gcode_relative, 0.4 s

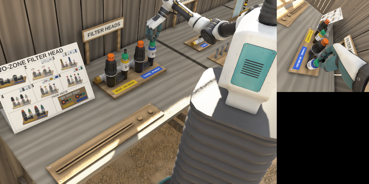R 518 -433 197, 1 0 -100, 54 84 1, 6, tips 15 34 124, 24 53 125, 6 57 124, -10 43 56, -22 42 51. Base. Camera 9 880 987, 30 -70 -65, -89 -45 6

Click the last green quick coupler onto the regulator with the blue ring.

G91 G1 X-1.5 Y0.3 Z-8.1 A0.0 B0.0 C0.0 S0.0
